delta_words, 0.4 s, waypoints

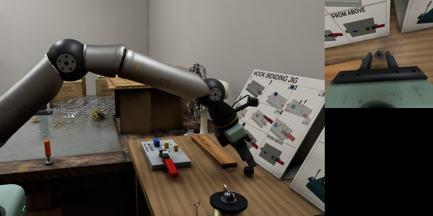R 235 325 790, 50 87 6, 12 0 -99, 42. Base. Camera 374, 0 21 98, 100 1 0

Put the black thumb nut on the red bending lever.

R right 6 down 24 away 1 B500500500
